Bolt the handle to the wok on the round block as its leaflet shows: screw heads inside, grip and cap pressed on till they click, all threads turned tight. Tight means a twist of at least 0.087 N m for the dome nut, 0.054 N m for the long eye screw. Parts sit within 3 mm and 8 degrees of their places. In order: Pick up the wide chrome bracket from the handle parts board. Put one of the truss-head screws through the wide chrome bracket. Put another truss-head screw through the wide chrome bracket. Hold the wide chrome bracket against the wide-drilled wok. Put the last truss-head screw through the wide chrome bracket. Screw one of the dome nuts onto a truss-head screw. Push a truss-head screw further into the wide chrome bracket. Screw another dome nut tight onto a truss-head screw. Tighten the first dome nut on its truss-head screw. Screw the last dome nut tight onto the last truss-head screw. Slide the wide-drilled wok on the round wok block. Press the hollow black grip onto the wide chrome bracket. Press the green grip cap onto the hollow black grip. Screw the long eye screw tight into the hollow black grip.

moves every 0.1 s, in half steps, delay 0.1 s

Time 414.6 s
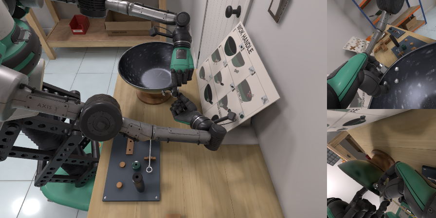C552 R512631372451458576480591537000t512548620i517552624m507545563r490543556l478542551e463595318 L510625371498596473507528596032t516486624i515422625m506455563r490457556l478458551e438575431

Rt502493505
Rt502494504
Rt504499501i500491497m500500502r500500502l500500501
R500498500500500500500t506509496i503478492m500500497r500501498l500500498
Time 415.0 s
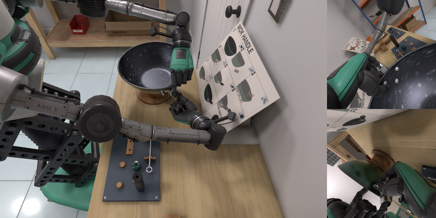C552 R512631372451458576480591537000t511550621i516558626m507544573r490540565l479539560e463595318 L510625371497596472507528596032t516485624i515422625m506455563r490457556l478458551e438575431

Rt507517491i505470486r500500497l501500497
Rm500500497r500500497
Rt506517491m500500497r500500497l501501497
R500496500t508516492m500500497r500500497 Lt500480496
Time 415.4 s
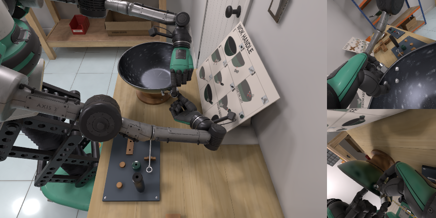C552 R512632372451458576480591537000t509552620i518552625m507544570r490540562l480539557e463595318 L510625371497596472507528596032t516485624i516422625m506455563r490457556l478458551e438575431

Rm500500497r500500497l500500498
Rt508514492i504478488l500500498
Rt507503497i503488494m500499501r500500501l500500501
Rt505487502i500503500m500499504l500500502
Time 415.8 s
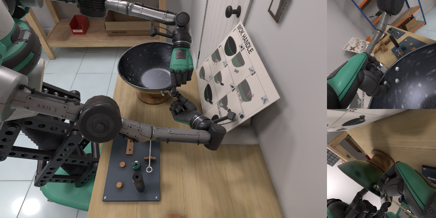C552 R512631372451458576480591537000t508551620i517552624m507544568r490540559l479539554e463595318 L510625371497596472507528596032t517485624i516422625m506455563r490457556l478458551e438575431

Rt504478504i499512502m500499505r499501505l499501504
Ri495513502m500500505l500500503
Rt504479505i498509502r500500504l500500503 Lt500480497
Ri499503500
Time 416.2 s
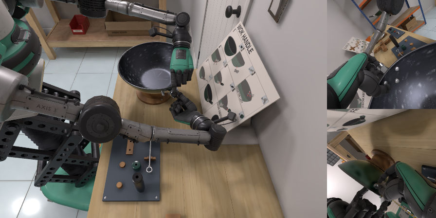C552 R512631371451458576480591537002t512536622i518562626m507543573r490541564l478540558e463595318 L510625371497596472507528596032t517485624i515422625m506455563r490457556l478458551e438575431

R498502501t501498501i499500500
Rt500502500i499499499
Rt500504500
Li501514498
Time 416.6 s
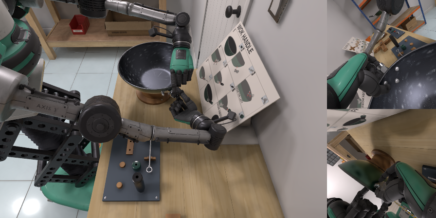C552 R512631372451458576480591537011t514528624i516564626m507543574r490540566l479539559e463595318 L510625371498596473507528596032t517485624i515422625m506455563r490457556l478458551e438575431

hold
Ri499500500
hold
hold
hold
hold
hold
hold
hold
hold
hold
hold
Lt499480497
hold
hold
Lt499480496
Li502515499
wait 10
R502496504508506489500i500498500
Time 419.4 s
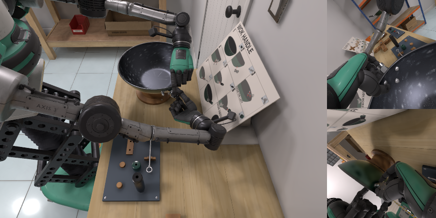C552 R512631372451458576480591537009t515530624i515564626m507544574r490540566l479539559e463595318 L510625371498596473507527596031t517484624i515421625m506455563r490457556l478458551e438575431

R503494505516512477500t501505499i501493499m500500499r500500499
R502494504518514473500t500501500i500499500m499500500r500500501
R503494501517514474500t501503499i501497499r499500500
R502496499512510483500t500500501i500503501r500500501
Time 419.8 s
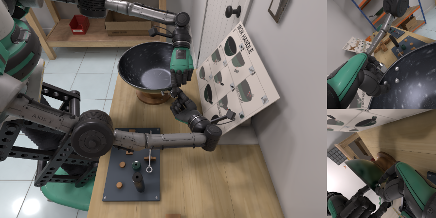C552 R512630373450458576496588547004t515532624i516560625m506544574r490540566l479539559e458603312 L510625371498596473507527596031t517485624i515422625m506455563r490457556l478458551e438575431

hold
hold
hold
hold
hold
hold
hold
Lt498480496
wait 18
R498502501
R496502500
